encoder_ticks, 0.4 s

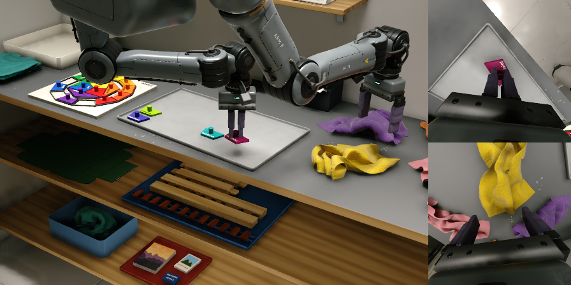R joints 32 -1 -1 64 3 -96 7, 607 -236 124, 0 0 -100, 15 99 0, 94. L joints 6 5 -52 97 49 -100 52, 349 23 72, 0 0 -100, -75 66 0, 13. Torso joints 558. Base. Camera -629 -980 768, 59 66 -46, 75 -66 2
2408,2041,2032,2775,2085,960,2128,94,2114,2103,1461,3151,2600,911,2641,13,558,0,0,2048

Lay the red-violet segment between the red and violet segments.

2408,2041,2032,2776,2085,960,2128,94,2035,2170,1579,3248,2542,905,2388,0,558,0,0,2048
